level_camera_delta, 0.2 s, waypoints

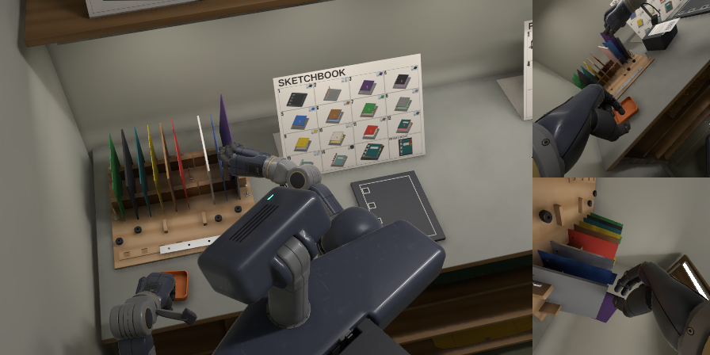R -136 1237 1103, -35 31 89, -93 -17 -31, 8, tips 17 36 124, 23 58 124, 4 61 126, -10 40 66, -21 39 59. L -270 1283 691, 2 99 14, -10 14 -99, 8, tips 15 -31 124, 15 -62 125, 6 -44 74, -10 -40 66, -22 -39 60. Base. Camera 1422, -3 77 63, 100 4 0

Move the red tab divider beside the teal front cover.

R490490470500500500503t499498500i500502501m501500500r500500500l500500499 L500500501500500500501t500500500i500499500m500500500r500500500l500500500 B500500500
